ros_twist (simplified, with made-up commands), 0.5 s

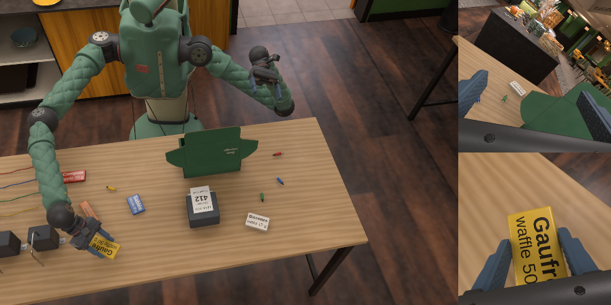R 1102 -45 61, 22 60 -77, 94 -35 0, 57. L 531 548 301, 99 14 -10, 17 -89 43, 110. Base. Camera 1636 359 1423, -58 3 -81, -1 100 4

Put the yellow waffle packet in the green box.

right_twist: {linear: {x: -0.212, y: 0.028, z: 0.062}, angular: {x: -0.08, y: 0.05, z: -0.66}}
right_gripper: {position: 0.054}
left_twist: {linear: {x: 0.000, y: 0.000, z: 0.000}, angular: {x: 0.00, y: 0.00, z: 0.00}}
left_gripper: {position: 0.110}
cmd_vel: {linear: {x: 0.000, y: 0.000}, angular: {z: 0.000}}
